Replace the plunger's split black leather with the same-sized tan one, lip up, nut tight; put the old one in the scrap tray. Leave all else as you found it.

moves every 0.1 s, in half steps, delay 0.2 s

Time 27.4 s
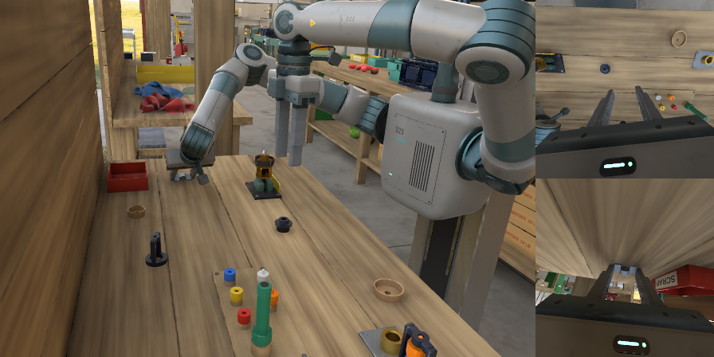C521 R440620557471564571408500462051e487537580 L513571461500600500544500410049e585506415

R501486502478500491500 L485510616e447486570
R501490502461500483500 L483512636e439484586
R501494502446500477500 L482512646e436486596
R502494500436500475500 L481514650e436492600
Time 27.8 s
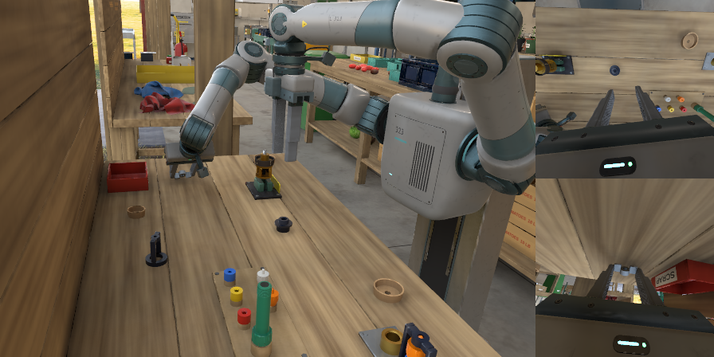C521 R440618557473570566408500462051e488535583 L511572474500600500543500410049e580505421

R502492499431500471500 L481514650e437496604
R503494497431500471500 L481514650e438500609
R503494497429500471500 L482514648e441506613
R503494497431500471500 L482514648e444510616
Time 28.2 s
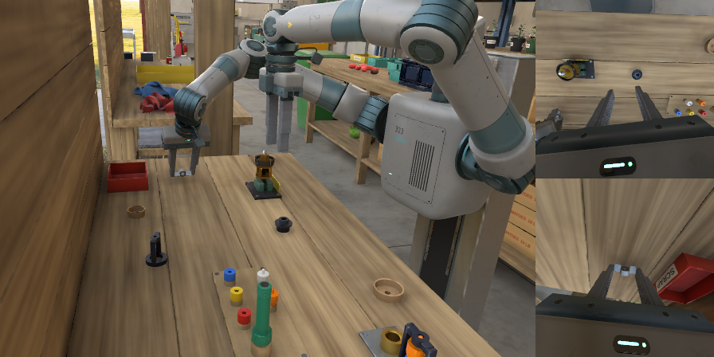C521 R440618558484591539408501462051e489535601 L508575497501600500544499410049e570502437

R503496497431500471500 L482516648e449514620
R503496497431500471500 L482518646
R503498495429500471500 L481526641
R503498495429500471500 L484544620
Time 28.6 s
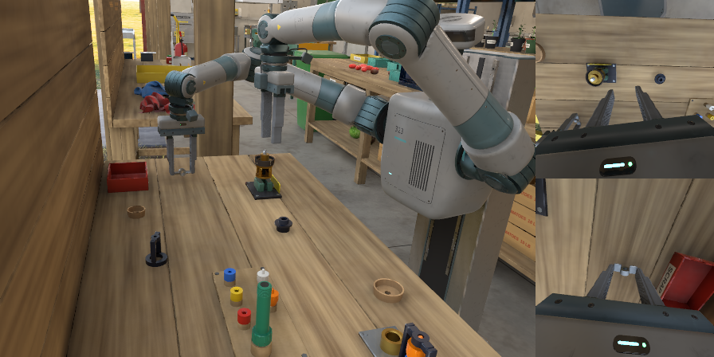C521 R440618557500600502408501462051e492541621 L505577521501600500544499410049e562502455

R503500495431502471500 L489564592e463538578
R503500495431502471500 L495566556
R503502495431502471500e509574541 L499554529501500502500
R503502495431500471500 L502532511
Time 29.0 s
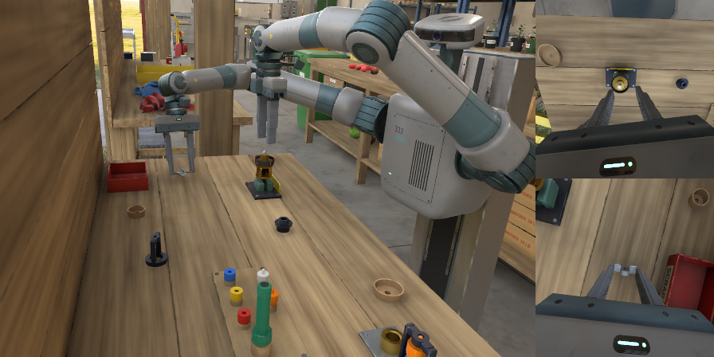C521 R440618556516592464408501462051e495553634 L502585539501600500544499410049e555507472

R503502495430500473500
R501500496440502478500
R500500498453502481500
R502502499470502489500
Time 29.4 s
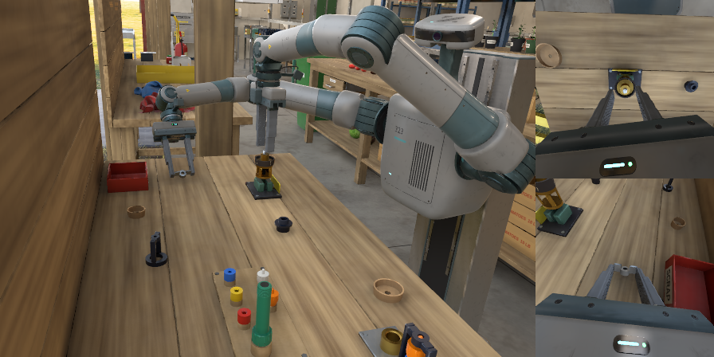C521 R440619555528569434408501461051e496564640 L502590542500600500544500410049e553509475

R503504497
R505504497
R502500499498500500500
hold
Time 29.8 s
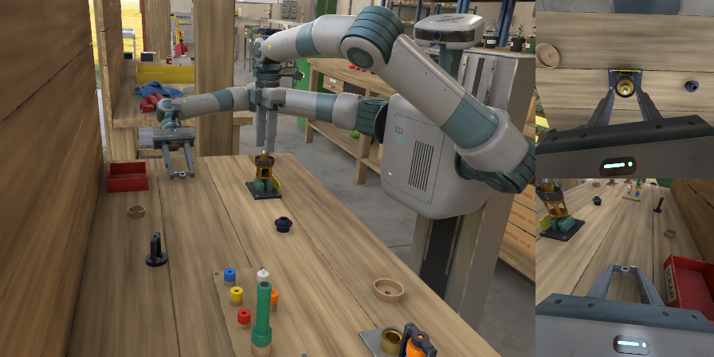C521 R440620555532555423407500462051e497572642 L502590542500600500544500410049e553510475

hold
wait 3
R505496497 L504496499
L506496499
hold
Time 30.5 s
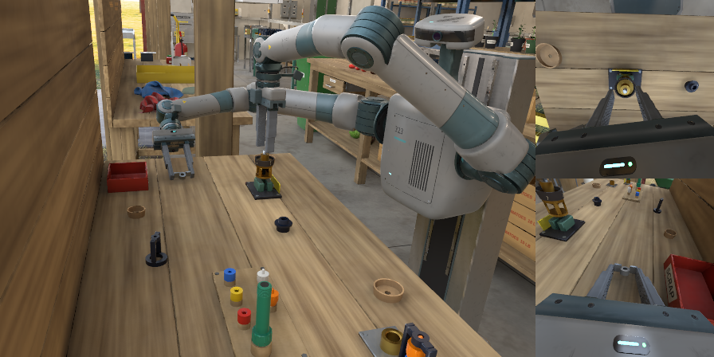C521 R440620555532555422407500462051e497572642 L502590542500600500544500410049e553510475

hold
L502498499
hold
hold
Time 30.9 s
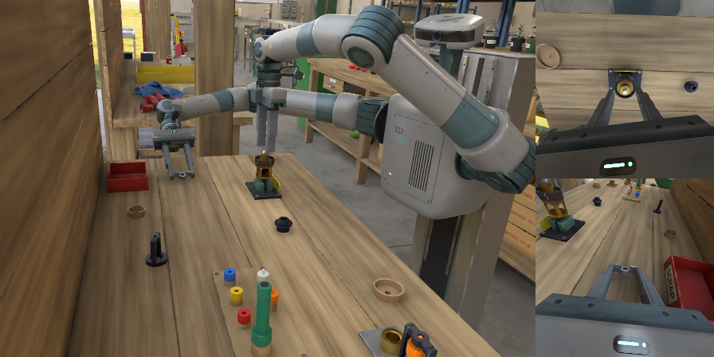C521 R441620555532555422407500462051e497572642 L502590542500600500544500410049e554509475

R502498499500500500527 L502510499
L502522499
L502532499
L503534497
L502524499
hold
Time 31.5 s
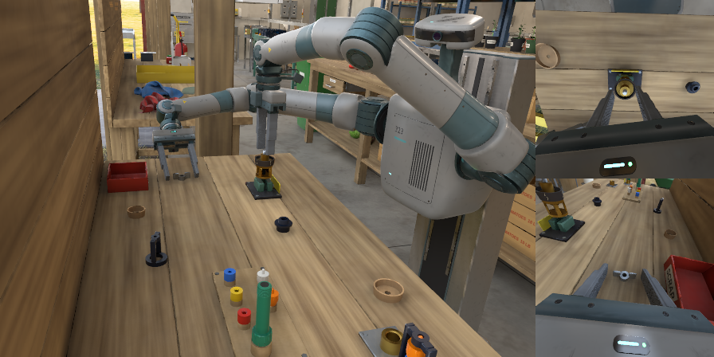C521 R440620555532555422407500462078e497572642 L502593542500600500544500410049e553511474

hold
hold
L502498499500500500462
hold
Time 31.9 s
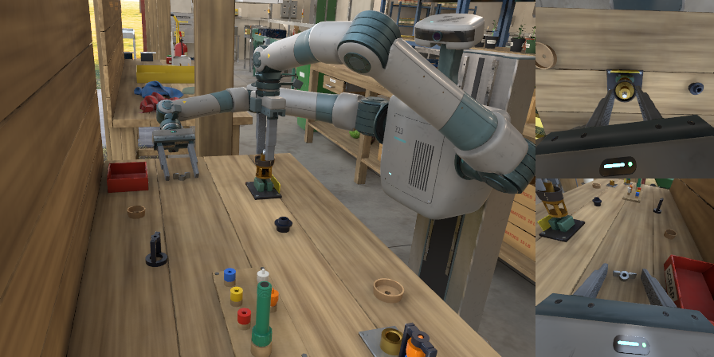C521 R440620555532555422407500462078e497572642 L502596542500600500544500410049e552512474

hold
hold
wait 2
R502486500 L502488499
R502474500 L502476499
